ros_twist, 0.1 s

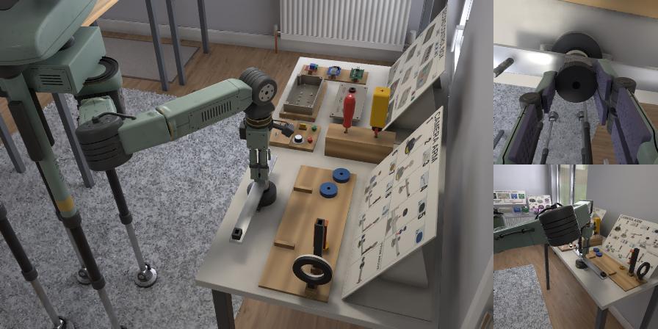R 660 -83 107, 0 0 -100, -1 -100 0, 40. Base. Camera 809 -1052 975, -14 74 -66, 99 14 -5

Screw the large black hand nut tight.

twist: {linear: {x: 0.000, y: 0.000, z: 0.000}, angular: {x: -0.06, y: 0.00, z: -2.13}}
gripper: {position: 0.034}
cmd_vel: {linear: {x: 0.000, y: 0.000}, angular: {z: 0.00}}
